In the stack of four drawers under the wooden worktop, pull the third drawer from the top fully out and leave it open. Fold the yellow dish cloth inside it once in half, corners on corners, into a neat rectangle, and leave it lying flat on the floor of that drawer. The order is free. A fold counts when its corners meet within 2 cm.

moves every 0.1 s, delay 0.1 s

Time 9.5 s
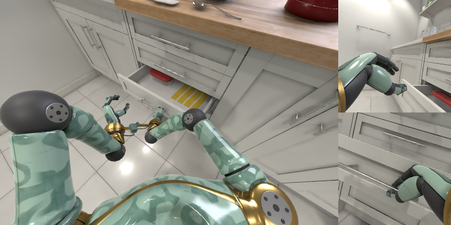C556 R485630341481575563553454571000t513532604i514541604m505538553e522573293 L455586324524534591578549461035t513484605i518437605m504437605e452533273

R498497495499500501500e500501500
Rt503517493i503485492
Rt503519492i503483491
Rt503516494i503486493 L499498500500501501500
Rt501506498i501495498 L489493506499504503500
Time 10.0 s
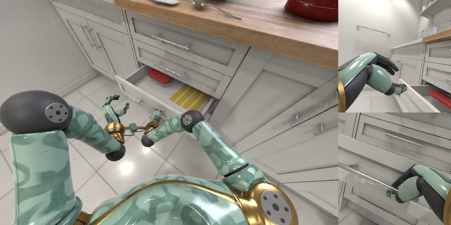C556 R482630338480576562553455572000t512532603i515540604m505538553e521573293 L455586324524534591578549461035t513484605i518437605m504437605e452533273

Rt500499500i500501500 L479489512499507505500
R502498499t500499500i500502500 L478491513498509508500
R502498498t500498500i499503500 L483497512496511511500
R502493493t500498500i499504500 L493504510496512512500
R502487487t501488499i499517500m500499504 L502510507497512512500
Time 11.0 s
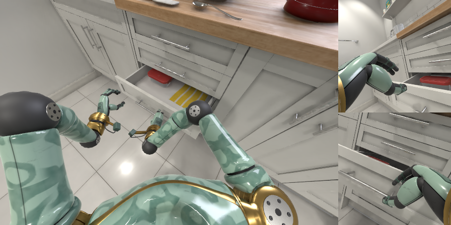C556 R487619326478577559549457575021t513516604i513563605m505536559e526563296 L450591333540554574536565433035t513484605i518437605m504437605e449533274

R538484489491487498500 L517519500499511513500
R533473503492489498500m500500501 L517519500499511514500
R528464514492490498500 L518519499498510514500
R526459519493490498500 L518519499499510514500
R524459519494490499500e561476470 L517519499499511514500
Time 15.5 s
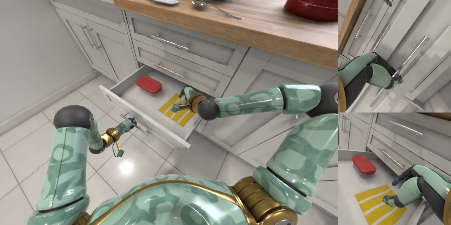C556 R514591330464589527515477596018t513518604i512561605m505536562e575535280 L455630320521584551449554433000t513466604i515459603m502461604e446555283

L467495457499499501500t504478490
L467495456
L467495458499500501500t503478490i502511495e471505489
L471495463m502506497e467500484
L476496468m502505498e468497481
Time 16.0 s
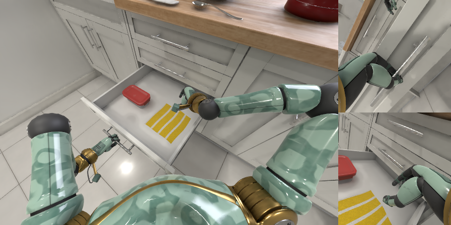C556 R514591330465589527516477596018t513518604i512561605m505536562e575535280 L439630297520585550449552432000t514467604i515459603m502461604e432558279

R500500499 L483496477500499501500e477496484
L489496485m501505496e487495490
L494496493e495495496
Li501512494m500506496e499496498
hold
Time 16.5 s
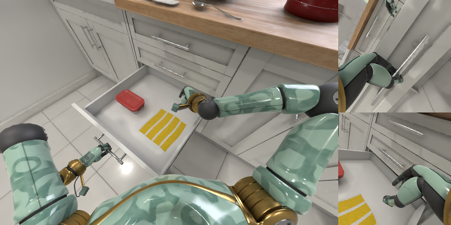C556 R514591330465590527516477596018t513518604i512561605m505536562e575535281 L432630289519585550449552431000t515466604i516458604m506460604e421558272

L499495497500500500500
hold
R501500499 L500500499
hold
Lm498505497
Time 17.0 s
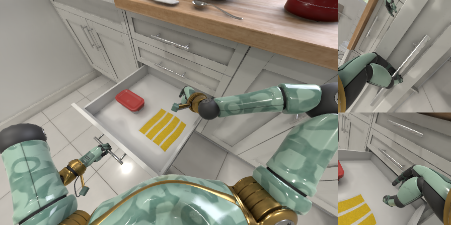C556 R514590330465589527516477596018t513518604i512561605m505536562e575535281 L433630289519585550449552431000t514466604i515459604m506461604e421557273

hold
R500500499 L500500500
hold
hold
Lt502479489i502512494
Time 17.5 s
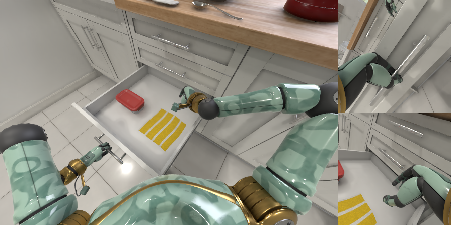C556 R514591331465590527516477596018t513518604i512561605m505536562e575535281 L433631290519585550449552431000t513465604i514458604m503462603e421558273

Lt502481490i502511494
R498504492498502500500 Lt501492496i501504498m501502499
R493512482496505499500 Lt499503500i497498500m500499500
R488518473494508497500 Lt499505500i496496501m500498500
R485523466492510496500 Lt499505500i498495501m499497500
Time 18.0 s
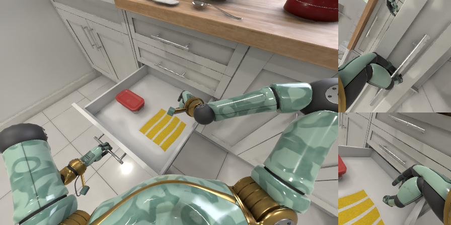C556 R512594325467591525521481596018t513518604i512561605m505536562e572534282 L433631290519585550449552431000t513467603i516457604m503461604e421558273

R483525462491511496500 L498493495t500504500i498495500m499496500
R483526461491511496500 L494484489t500509500i499491500m499486500
R484526462491511496500 L492474483t500513501i500486501m500481499e494476487
R484526462491511497500 L490466479i501487501m502483498e494468481
R485529466492510497500 L493459482t500506501i503493501m502492501e503462481
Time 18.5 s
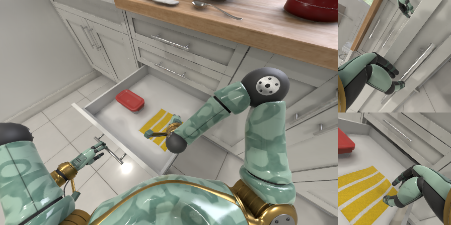C556 R503609305479597516540494592018t513518604i512561605m505536562e546533288 L430622285519585549449551431024t513479604i514443605m502442604e420552270

R487534474493508498500 L497453489t500502500i503498500m501500501e515457483
R491533484495505499500 L499454495m501503501e520458482
R496529494 L500460498t500499500i501501499e521466485
R499520499 L501473499i500501500
hold
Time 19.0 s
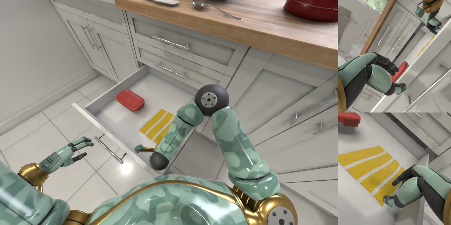C556 R498626295484598509549500587018t513518604i512561605m505536562e526545291 L428599281518585549449551431031t513482604i518439605m504439605e427530261

L501498500
hold
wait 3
L501499498
hold
hold
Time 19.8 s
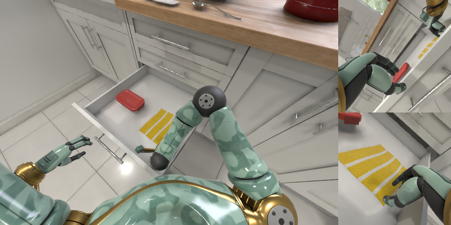C556 R498626295483598509549500587018t513518604i512561605m505536562e526546291 L428598281519585550449552431030t513482604i517440605m504439605e429528260

R501502500
R502509501
R502515502500501500500
R502516501 L501500500
R501514500
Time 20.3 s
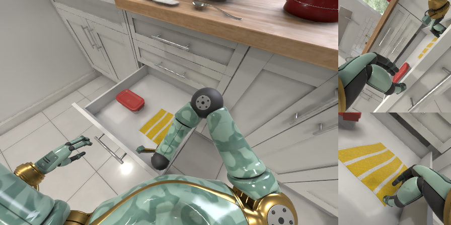C556 R498630296484598509549500587018t513518604i512561605m505536562e524549292 L428598281519585550449552431030t513482604i517440605m504439605e429528260

R501508500
R501502499
hold
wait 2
R501501500
hold
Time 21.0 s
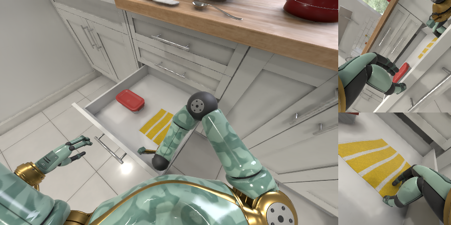C556 R498634296484598509550500587018t513518604i512561605m505536562e523552292 L428598281519585550449552431030t513482604i517440605m504439605e429528260

hold
R500501499
hold
R501501500
Rt500502500i501499500
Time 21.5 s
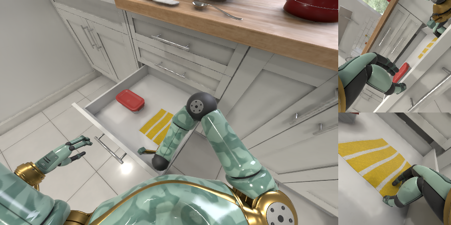C556 R498635296484598509550500587018t513518604i512561605m505536562e523552292 L428598281519585550449552431030t513482604i517440605m504439605e429528260

Rt501511498i502490499m500500499
Rt502520494i503481495m500500497
Rt502521494i503480494
Rt501510497i501491497m500500497
Rt499501501i499500501m500500497
Rt499499501i499501501
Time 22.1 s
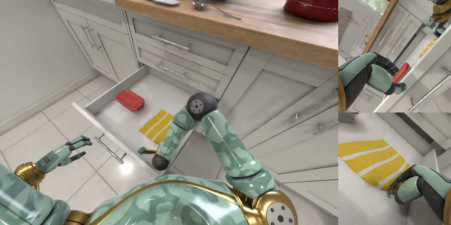C556 R498635296484598509550500587000t515534601i515546602m505536559e523552293 L428598281519585549449552431030t513482604i517440605m504439605e429528260

R501501499t499501501i499499501m500500497
Rt500502500i500497500
R500501499t500503499m500500498
Rt500504499i501496499m500501498
R501501500
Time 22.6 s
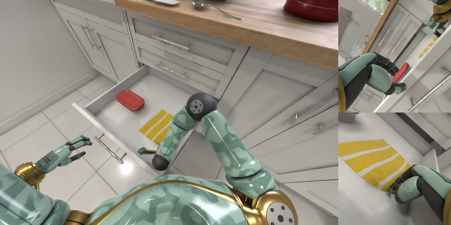C556 R498635296484598509550500587000t514533602i514546603m506536555e523553293 L428598281519585550449552431030t513482604i517440605m504439605e429528260

R501502500
Rt500505499i500496499m500501499
hold
hold
Rt500505498i501495498
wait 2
R501494506499501500500
R501486512498502499500
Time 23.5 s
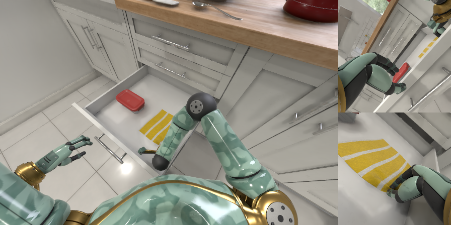C556 R498635296484598509550500587000t514534602i514546603m506538553e523553293 L428598281519585549449552431030t513482604i517440605m504439605e429528260

R501481517497503499500
R502478521495504498500
R503479524493505498500
R505482526493505498500
R506490528492506498500
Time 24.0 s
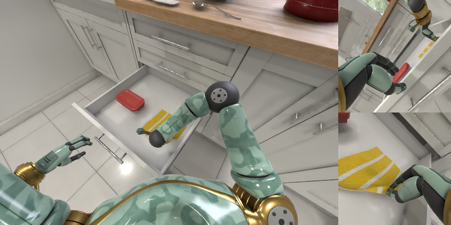C556 R499624308487599500556507582000t514534602i514546603m506538553e533545294 L428598281519585550449552431030t513482604i517440605m504439605e429528260

R507497530490508498500
R510504530490509498500
R513509527491508499500
R520511518491508499500
R527510509492508499500
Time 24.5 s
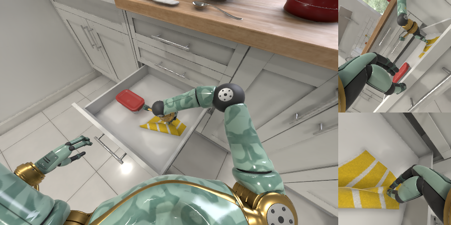C556 R505625323489598483568520570000t514534602i514546604m506538553e539549297 L428598281519585549449552431030t513482604i517440605m504439605e429528260

R530510501494507500500
R530510495496505500500
R526510492498503500500
R521509492
R512505495
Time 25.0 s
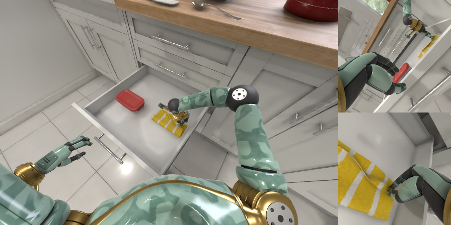C556 R518630322487596475575526561000t514534602i514546604m506538553e549552298 L428598281519585550449552431030t513482604i517440605m504439605e429528260

hold
hold
R501500499499500500500
R501500499
hold
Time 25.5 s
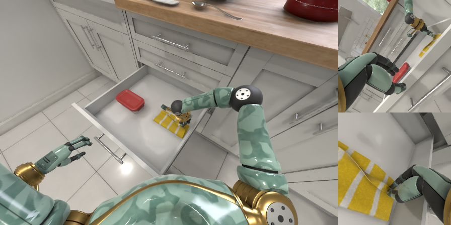C556 R521631321487596475575526561000t514534602i514546604m506538553e552552298 L428598281519585549449552431030t513482604i517440605m504439605e429528260

hold
Rt500505499
Rt500502500i500498500m500500502
Rt499495501i499504501m500499506
Rt499490501i499508501
Rt499490501i499508501
Rm500500502
Rt500497501m500500502
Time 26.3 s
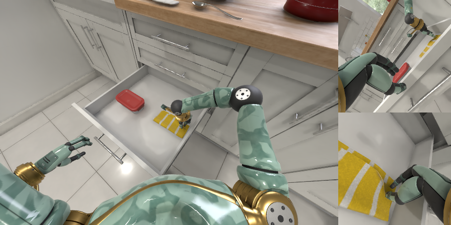C556 R521631321487596475575526561006t513526604i513553605m506537558e552552298 L428598281519585550449552431030t513482604i517440605m504439605e429528260

hold
Rm500500502
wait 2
R500499498t500492500i500508500m499500501
R500498497
hold
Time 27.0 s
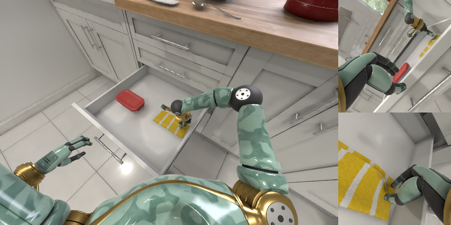C556 R521631321487596475575526561013t512522605i513557605m505537562e552552298 L428598281519585549449552431030t513482604i517440605m504439605e429528260

hold
hold
hold
hold
R505501502503501496500
R510502505506501493500
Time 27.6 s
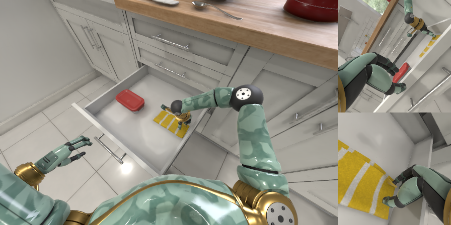C556 R521631321488596475576525561022t512515605i513563605m505537562e552552298 L428598281519585550449552431030t513482604i517440605m504439605e429528260

R512503507507500492500
R513503508507500492500
R513503508506500493500
R513502508505500494500
R512502508504500495500
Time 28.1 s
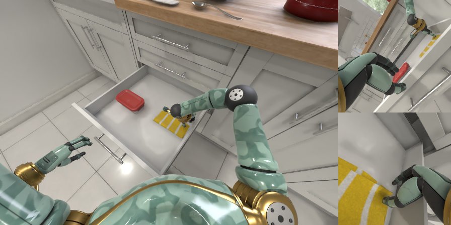C556 R528632325502599487578506562022t512515605i513563605m505537562e549552298 L428598281519585549449552431030t513482604i517440605m504439605e429528260

R511502508504500495500
R507504505
R503505501
hold
R501499499
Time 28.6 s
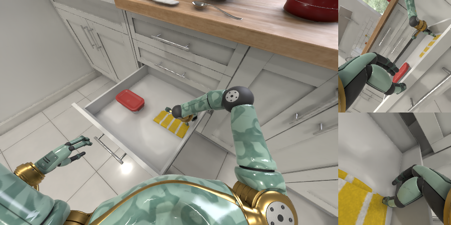C556 R532634329508599491578499562022t512515605i513563605m505537562e548554299 L428598281519585550449552431030t513482604i517440605m504439605e429528260

R500492500
R500482500
R498472500
R494466499
R489463498
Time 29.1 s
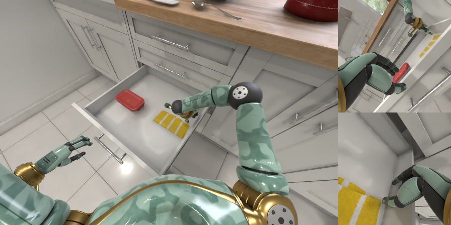C556 R531625329508599491578499562022t512515605i513563605m505537562e549549297 L428598281519585550449552431030t513482604i517440605m504439605e429528260

R483463496
R479466495
R477469495
R480473495
R484479496
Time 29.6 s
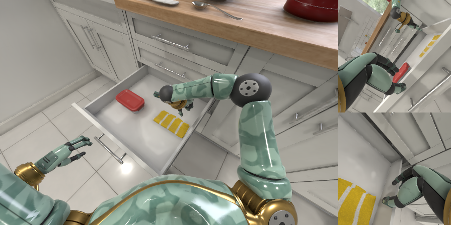C556 R520605327508599491578499562022t512515605i513563605m505537562e545539293 L428598281519585549449552431030t513482604i517440605m504439605e429528260

R491489498
R498497499
hold
hold
hold
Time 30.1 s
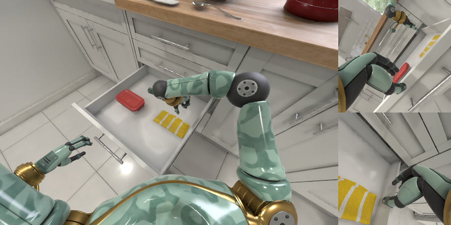C556 R517601326508599491578499562022t512515605i513563605m505537562e542537291 L428598281519585549449552431030t513482604i517440605m504439605e429528260

hold
hold
hold
hold
hold
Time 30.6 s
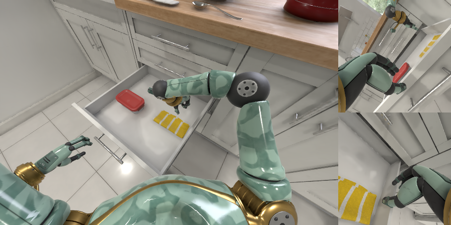C556 R517601326508599491578499562022t512515605i513563605m505537562e542537291 L428598281519585550449552431030t513482604i517440605m504439605e429528260

done
